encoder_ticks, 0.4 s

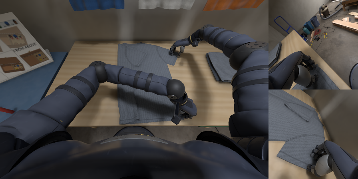R joints 89 32 -117 34 -30 58 108, 705 -318 816, 0 0 -100, 57 82 0, 23, tips 15 27 125, 21 66 126, 4 65 125, -12 65 122, -28 67 110. L joints 71 -9 -93 102 68 -57 9, 234 -242 815, -3 0 -100, 23 97 -1, 16, tips 15 -32 123, 21 -62 124, 4 -64 125, -12 -60 122, -28 -62 109. Torso joints 596. Base. Head 0 60. Camera 115 1 1291, 50 0 -87, 0 -100 0
3065,2415,714,2430,1703,2710,3273,23,15,27,125,21,66,126,4,65,125,-12,65,122,-28,67,110,2855,1941,994,3209,2822,1401,2153,16,15,-32,123,21,-62,124,4,-64,125,-12,-60,122,-28,-62,109,596,0,0,2048,2048,2732

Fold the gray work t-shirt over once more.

3055,2409,718,2414,1707,2715,3265,8,15,34,125,21,57,126,4,58,125,-12,58,122,-27,58,110,2852,1941,989,3202,2822,1404,2148,0,18,-59,112,20,-47,119,4,-55,122,-12,-58,122,-28,-60,109,596,0,0,2048,2049,2732
